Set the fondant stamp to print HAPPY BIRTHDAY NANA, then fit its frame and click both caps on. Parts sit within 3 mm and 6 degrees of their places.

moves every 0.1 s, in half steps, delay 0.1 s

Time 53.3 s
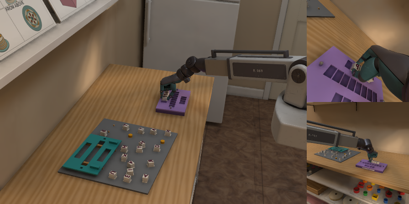C526 R528721712491600501402491520001t516533622i515566623m507533570r492529564l483531556e576667693

Rr500500499l499500500
Rt500499500r500500499l500500501
Rt500499500i500501500l500500501
Rt500495500i500505500m500500501r500500501
Rt500492500i500507500m500502505r500501507l500499505
Ri500505500m500502510r500501506l500500509
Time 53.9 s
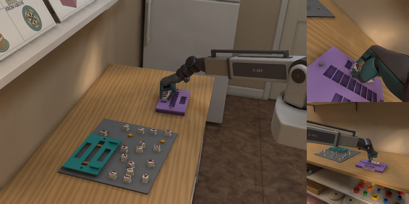C526 R528721712492600501402492520010t516527622i515571623m507533572r492529566l482531557e576666693

Ri500501500m500500509l500501510
R500498500m500502509r500501503l500500506
R500488500m500502504r499501503l500500505
R497474499m500501503r499501503l500501504
R493464486m499501503r499501503
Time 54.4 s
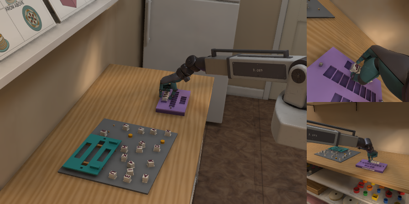C526 R528718712492600501402492520016t516523622i515572623m507535583r491531574l482531568e576664692

R487458469500502500500r500501503l501501502
R477466442501504502500m500501503l501501502
R470478422501506502500
R463488409501506502500r500500501
R462494405500506500500
